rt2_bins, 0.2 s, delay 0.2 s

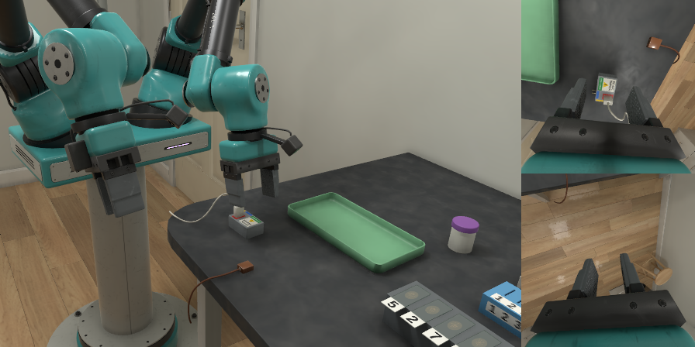R 725 -298 171, 38 5 -92, 92 -13 37, 38. L 665 -24 84, 24 -1 -97, -4 -100 0, 64. Camera 1279 -539 478, -69 60 -40, 64 77 4

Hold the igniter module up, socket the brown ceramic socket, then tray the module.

0 128 128 128 128 128 128 153 130 127 116 128 128 128 81
